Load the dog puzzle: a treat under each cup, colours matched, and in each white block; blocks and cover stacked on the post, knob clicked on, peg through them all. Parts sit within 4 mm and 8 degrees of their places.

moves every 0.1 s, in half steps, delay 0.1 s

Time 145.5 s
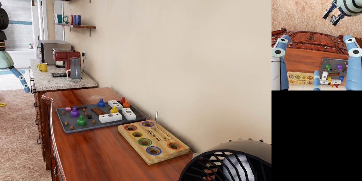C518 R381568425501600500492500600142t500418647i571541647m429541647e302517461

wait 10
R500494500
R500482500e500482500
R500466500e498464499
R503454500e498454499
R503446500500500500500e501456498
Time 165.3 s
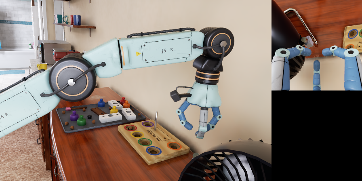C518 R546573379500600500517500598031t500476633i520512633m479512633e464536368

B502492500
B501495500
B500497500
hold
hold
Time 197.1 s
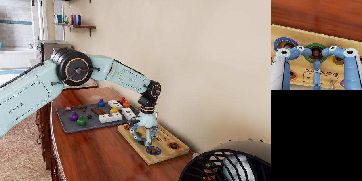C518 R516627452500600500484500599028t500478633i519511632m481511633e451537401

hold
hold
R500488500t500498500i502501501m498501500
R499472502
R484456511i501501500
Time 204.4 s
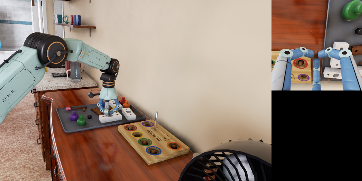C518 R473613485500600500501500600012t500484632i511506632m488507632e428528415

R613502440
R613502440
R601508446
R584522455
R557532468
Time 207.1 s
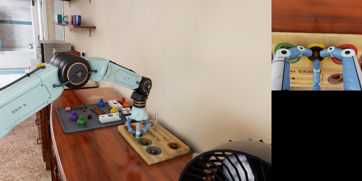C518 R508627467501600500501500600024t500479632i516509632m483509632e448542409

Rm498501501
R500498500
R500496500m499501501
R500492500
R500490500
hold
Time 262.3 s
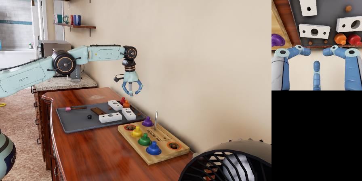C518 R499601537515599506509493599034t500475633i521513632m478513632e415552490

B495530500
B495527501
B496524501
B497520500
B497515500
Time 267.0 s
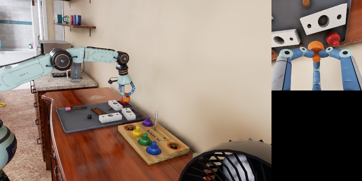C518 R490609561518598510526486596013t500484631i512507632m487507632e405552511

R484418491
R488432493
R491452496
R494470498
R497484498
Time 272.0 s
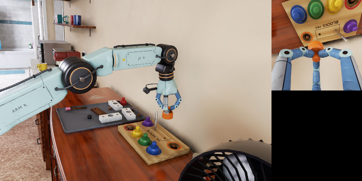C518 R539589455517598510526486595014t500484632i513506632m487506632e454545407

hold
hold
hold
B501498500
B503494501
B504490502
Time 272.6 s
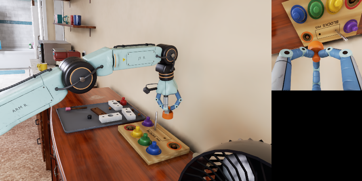C518 R539589455518598510526486595014t500484632i513506632m487506632e454545407

B504492501
hold
hold
hold
hold
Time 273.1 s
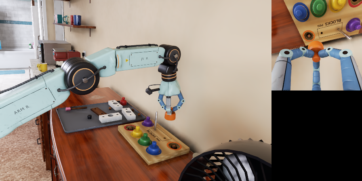C518 R541589454518598510526486595014t500484632i513506632m487506632e457545404

hold
hold
Rt500507495i492493494m508494495
hold
hold
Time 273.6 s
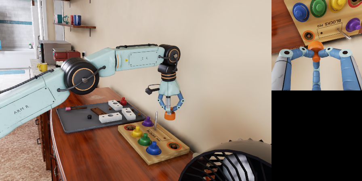C518 R541589454518598510526486595014t500484631i513506632m487506632e456545405

R508518493
R514538488
R522560481
R526574475
R526576475
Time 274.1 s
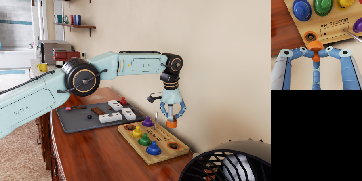C518 R544599450517598510526486595014t500484631i513505632m487506632e458545403

R523568480
R514550488
R506534495
R501516498
hold
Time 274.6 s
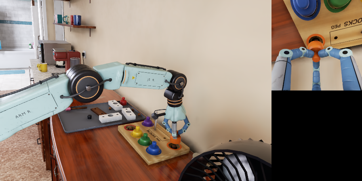C518 R549613447517598510526486595014t500484631i513505632m487506632e461550401

R500500500
hold
R500502500
R499512502500500503500
R500524503
R500526503500500503500
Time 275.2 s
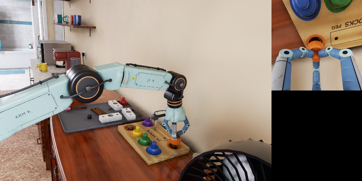C518 R549615447517598510526486595014t500484631i513505632m487506632e461550401

R499522502
R500518500
R500514500
R500510500
hold
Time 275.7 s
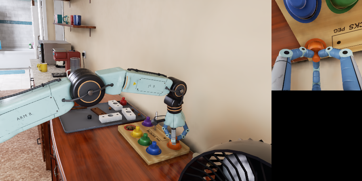C518 R549620447516598510526486595014t500484631i513505632m487506632e462553402

hold
hold
Rt500503498i495497497m504497498
Rt500501500i499500500m501500500
Rt500498500i502501500m498501500
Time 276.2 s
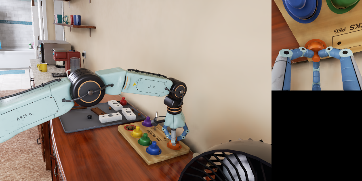C518 R549621447516598510526486595014t500483631i513506632m487506632e462553402

Rt500496500i504502500m497502500
Rt500491500i509505500m492505500
Rt500492500i508506500m492505500
Rt500496501i505504500m495504500
Ri501502500
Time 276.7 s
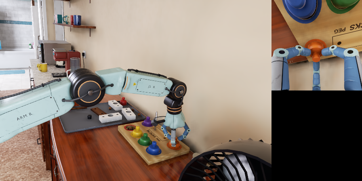C518 R549621447516598510526486595033t500474632i521511632m479511632e462553402

hold
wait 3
R500480500
R500460500
R497436498
R492422497
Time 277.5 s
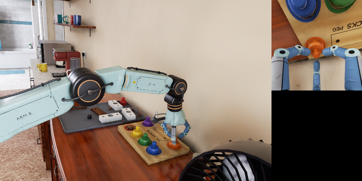C518 R549617447516598510526486595034t500475633i522512632m478512632e462552402

R491420496
R491432496
R492450497
R494466498
R498484499
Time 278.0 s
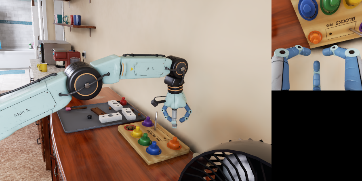C518 R546598446516598510526486595034t500475633i522512632m478512632e460547401

hold
hold
hold
hold
B500502500
B499505500
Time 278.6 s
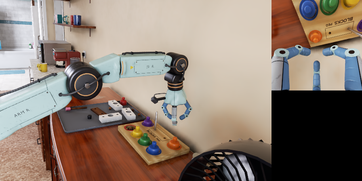C518 R546596446516598510526486595034t500475633i522512632m478512632e460547401

B498508500
B498511500
B497514500
B497517500
B496520500
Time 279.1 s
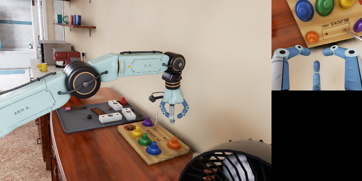C518 R544596450516598510526486595034t500475633i522512632m478512632e458548405

R499500502 B496522500
B495525500
B495527500
B495529500
B494532500
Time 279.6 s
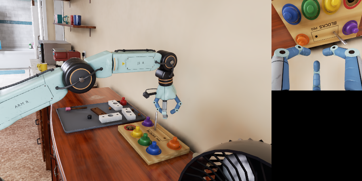C518 R538596461516598510526486595034t500475633i522512632m478512632e452547417

B493534499
B493535499
B493536500
B493537500
B493538500
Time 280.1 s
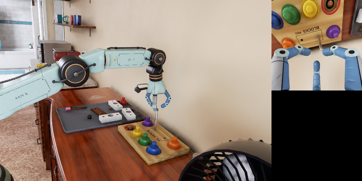C518 R529596478516598510527486595034t500475633i522512632m478512632e443547433

B493538500
B493538500
B492539500
B492539500
B493538500
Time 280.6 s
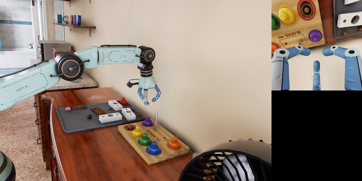C518 R519596497516598510527486595034t500475633i522512632m478512632e433547453

B493538500
B493536500
B493535500
B494533500
B494532499
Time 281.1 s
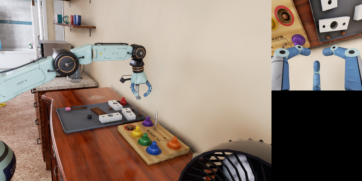C518 R510596516516598510527486595034t500475633i522512632m478512632e424547471

B494530499
B495527500
B495525500
B496523500
B496520500
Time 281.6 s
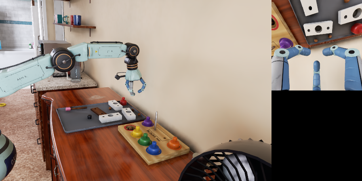C518 R502596530516598510527486595034t500475633i522512632m478512632e416547485

B497517500
B497514500
B498511500
B499508500
B499505500
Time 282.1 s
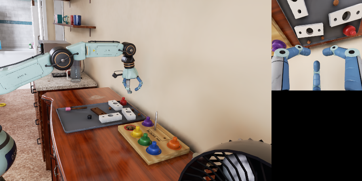C518 R498596538516598510527486595034t500475633i522512632m478512632e412547493

hold
hold
hold
hold
hold
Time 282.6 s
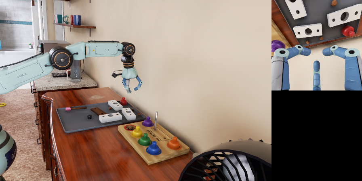C518 R498596539516598510527486595034t500475633i522512632m478512632e411547494

hold
hold
hold
B499506500
B499514500
B498522500
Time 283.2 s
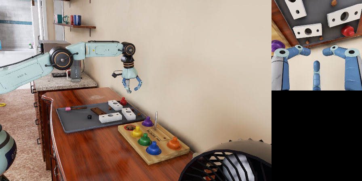C518 R498596539516598510527486595034t500475633i522512632m478512632e411547495

B498525500
B498524500
B498518500
B499509500
hold
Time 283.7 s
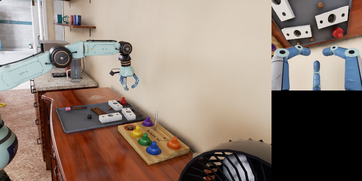C518 R493596551516598510527486595034t500475633i522512632m478512632e407547506

hold
hold
hold
hold
hold
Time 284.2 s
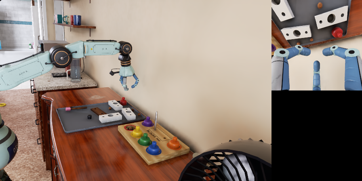C518 R493596551516598510527486595034t500475633i522512632m478512632e407547507

hold
R492504524500504497500t500499500i501501500
R483512552500510497500
R474520581499516494500
R471532596499522492500
